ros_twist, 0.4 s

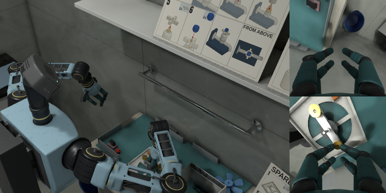R 415 -212 74, 0 0 -100, 87 -49 0, 12, tips 19 -15 132, 19 13 131, -19 13 131, -19 -13 131. L 446 235 180, 33 0 -94, -35 93 -13, 20, tips 18 18 131, 19 -18 131, -19 -17 131, -19 18 131. Camera -334 -983 1264, 53 60 -60, 72 -69 -5

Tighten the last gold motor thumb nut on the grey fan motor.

right_twist: {linear: {x: 0.034, y: 0.002, z: 0.000}, angular: {x: 0.00, y: 0.01, z: 1.78}}
right_gripper: {position: 0.010}
right_thumb: {thumb_x: 0.000, thumb_y: 0.003, thumb_z: -0.001}
right_index: {index_x: 0.000, index_y: 0.000, index_z: 0.000}
right_middle: {middle_x: 0.000, middle_y: 0.000, middle_z: 0.000}
right_ring: {ring_x: 0.000, ring_y: 0.000, ring_z: 0.000}
left_twist: {linear: {x: 0.000, y: 0.000, z: 0.000}, angular: {x: 0.00, y: 0.00, z: 0.00}}
left_gripper: {position: 0.020}
left_thumb: {thumb_x: 0.000, thumb_y: 0.000, thumb_z: 0.000}
left_index: {index_x: 0.000, index_y: 0.000, index_z: 0.000}
left_middle: {middle_x: 0.000, middle_y: 0.000, middle_z: 0.000}
left_ring: {ring_x: 0.000, ring_y: 0.000, ring_z: 0.000}
